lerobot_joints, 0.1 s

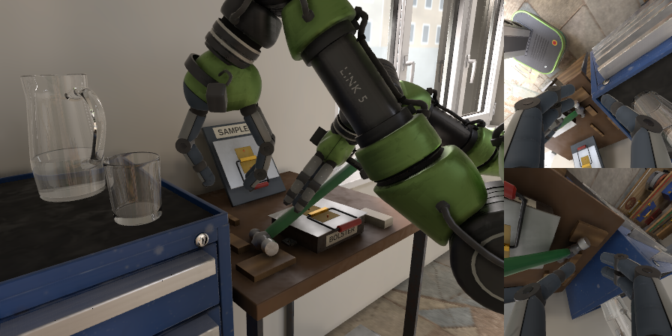R joints -42 -1 120 -34 -101 -62, 463 43 119, 44 42 -80, -30 90 30, 37, tips 0 -27 146, 12 26 147, -12 26 147. L joints 5 7 138 -9 -105 -162, 464 254 225, 4 -10 -99, 90 43 -1, 38, tips 0 28 145, 12 -27 147, -12 -27 147. Torso joints 638. Base. Camera 206 616 360, 50 -82 -28, -85 -52 -2
{"right_j1.pos": -41.9, "right_j2.pos": -0.6, "right_j3.pos": 119.8, "right_j4.pos": -34.2, "right_j5.pos": -101.5, "right_j6.pos": -62.1, "right_grip.pos": 29, "right_thumb_x.pos": 0.0, "right_thumb_y.pos": -27.4, "right_thumb_z.pos": 145.7, "right_index_x.pos": 11.5, "right_index_y.pos": 25.9, "right_index_z.pos": 146.5, "right_middle_x.pos": -11.5, "right_middle_y.pos": 26.5, "right_middle_z.pos": 146.6, "left_j1.pos": 4.6, "left_j2.pos": 6.5, "left_j3.pos": 137.9, "left_j4.pos": -8.9, "left_j5.pos": -105.0, "left_j6.pos": -162.0, "left_grip.pos": 30, "left_thumb_x.pos": 0.0, "left_thumb_y.pos": 27.8, "left_thumb_z.pos": 145.4, "left_index_x.pos": 11.5, "left_index_y.pos": -27.1, "left_index_z.pos": 146.7, "left_middle_x.pos": -11.5, "left_middle_y.pos": -27.0, "left_middle_z.pos": 146.6, "t1.pos": 637.9, "forward.pos": 0.0, "left.pos": 0.0, "turn_left.pos": 0.0}

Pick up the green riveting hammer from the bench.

{"right_j1.pos": -38.7, "right_j2.pos": 12.2, "right_j3.pos": 105.9, "right_j4.pos": -33.7, "right_j5.pos": -106.1, "right_j6.pos": -83.6, "right_grip.pos": 30, "right_thumb_x.pos": 0.0, "right_thumb_y.pos": -28.2, "right_thumb_z.pos": 145.3, "right_index_x.pos": 11.5, "right_index_y.pos": 26.1, "right_index_z.pos": 146.5, "right_middle_x.pos": -11.5, "right_middle_y.pos": 26.6, "right_middle_z.pos": 146.2, "left_j1.pos": 4.7, "left_j2.pos": 6.5, "left_j3.pos": 137.9, "left_j4.pos": -8.8, "left_j5.pos": -105.0, "left_j6.pos": -162.0, "left_grip.pos": 30, "left_thumb_x.pos": 0.0, "left_thumb_y.pos": 28.0, "left_thumb_z.pos": 145.8, "left_index_x.pos": 11.5, "left_index_y.pos": -27.5, "left_index_z.pos": 147.0, "left_middle_x.pos": -11.5, "left_middle_y.pos": -27.2, "left_middle_z.pos": 146.7, "t1.pos": 637.9, "forward.pos": -0.1, "left.pos": 0.1, "turn_left.pos": 0.0}
